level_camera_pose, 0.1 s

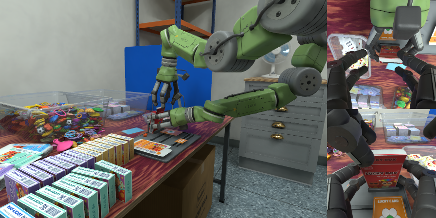R -26 211 804, -81 26 52, 54 0 84, 59, tips 18 -37 146, 18 37 146, -18 38 146, -18 -37 146. L 6 137 811, -10 98 15, -55 7 -83, 56, tips 18 36 147, 18 -35 147, -18 -36 147, -18 36 147. Base. Camera 269, 0 20 98, 100 -1 0
R494553451419526552554500584059t500500500i500500500m500500500r500500500 L502534453490598515445507417056t500500500i500500500m500500500r500500500 B500500500

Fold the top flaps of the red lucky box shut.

R494553451419526552554500584044t500503500i500497500m500496500r500504500 L501534452489599513445505417054t500497500i500503500m500503500r500497500
